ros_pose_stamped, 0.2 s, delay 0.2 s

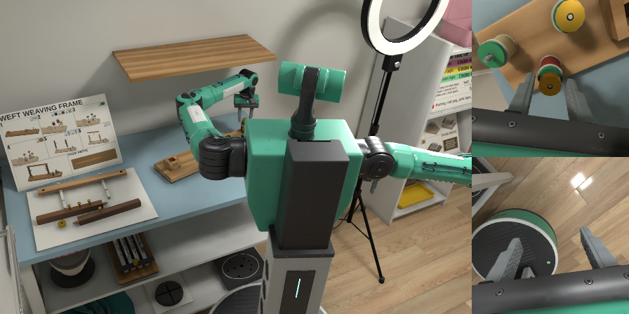R 336 -373 6, 0 0 -100, -16 -99 0, 76. L 737 83 101, 0 0 -100, 0 100 0, 39. Base. Camera -1032 308 1151, 81 -9 -58, -7 -100 5
right_pose: {position: {x: 0.3361, y: -0.3729, z: 0.0061}, orientation: {x: -0.997, y: 0.082, z: -0.002, w: 0.000}}
right_gripper: {position: 0.0759}
left_pose: {position: {x: 0.7365, y: 0.0833, z: 0.1012}, orientation: {x: 0.000, y: 1.000, z: -0.001, w: 0.002}}
left_gripper: {position: 0.0393}
base: {forward: 0.0000, left: 0.0000, turn_left: 0.000}

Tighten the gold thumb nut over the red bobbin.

right_pose: {position: {x: 0.3362, y: -0.3730, z: 0.0060}, orientation: {x: -0.997, y: 0.082, z: -0.001, w: 0.000}}
left_pose: {position: {x: 0.7364, y: 0.0830, z: 0.1003}, orientation: {x: -0.427, y: 0.904, z: -0.003, w: 0.001}}
base: {forward: 0.0000, left: -0.0001, turn_left: 0.000}
